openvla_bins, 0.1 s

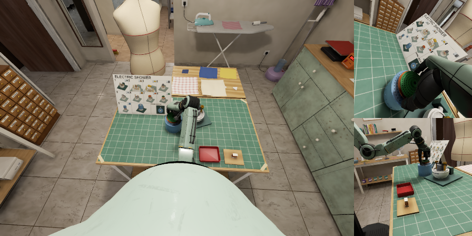R -22 -6 948, 0 59 81, -66 -61 44, 61, tips 20 5 149, 20 118 151, 8 54 76, -14 52 68. Camera 1750, 0 -58 -81

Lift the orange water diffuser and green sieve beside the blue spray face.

128 122 121 128 128 128 146 128 126 128 128 128 128 128 127 132 128 126 131
